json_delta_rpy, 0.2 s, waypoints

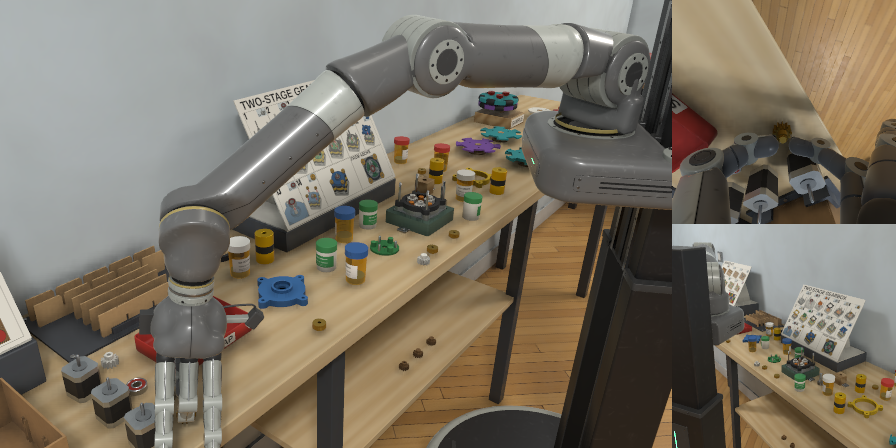R 670 482 28, 10 12 -99, -40 92 7, 12, tips 0 -19 158, 30 123 159, 0 16 160, -30 122 160. Base. Camera 363 1117 647, 13 -89 -44, -99 -15 1

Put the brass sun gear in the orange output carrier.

{"arm": {"position": {"x": -0.5, "y": -0.3, "z": -1.1}, "thumb": {"thumb_x": 0.0, "thumb_y": 0.2, "thumb_z": -0.1}, "index": {"index_x": 0.0, "index_y": 1.7, "index_z": -1.6}, "middle": {"middle_x": 0.0, "middle_y": -0.1, "middle_z": 0.1}, "ring": {"ring_x": 0.0, "ring_y": 4.2, "ring_z": -4.1}}}
